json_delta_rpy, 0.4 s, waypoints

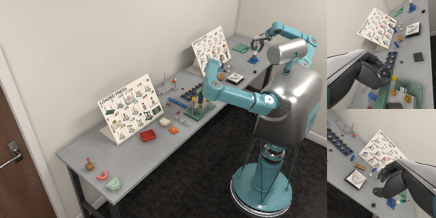R 427 -352 297, 0 0 -100, 100 0 0, 28, tips 15 25 124, 23 69 125, 7 68 126. L 527 97 210, 0 -1 -100, -73 69 0, 21, tips 15 -29 124, 23 -67 125, 5 -62 125. Base. Camera -358 1575 1388, 50 -57 -64, -75 -66 0

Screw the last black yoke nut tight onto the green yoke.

{"right": {"position": {"x": -0.2, "y": -0.4, "z": -0.1}, "thumb": {"thumb_x": 0.2, "thumb_y": 0.1, "thumb_z": 0.0}, "index": {"index_x": 0.0, "index_y": 0.1, "index_z": 0.0}, "middle": {"middle_x": 0.0, "middle_y": -0.1, "middle_z": 0.0}}, "left": {"position": {"x": -0.9, "y": -0.9, "z": 0.1}, "rotation": {"roll": 0.1, "pitch": 0.1, "yaw": -0.1}, "grip": 0.28, "thumb": {"thumb_x": 0.2, "thumb_y": 3.1, "thumb_z": 0.3}, "index": {"index_x": -0.2, "index_y": -3.4, "index_z": 0.2}, "middle": {"middle_x": -0.1, "middle_y": -3.3, "middle_z": 0.0}}, "base": {"forward": 0.0, "left": 0.1, "turn_left": 0.0}}
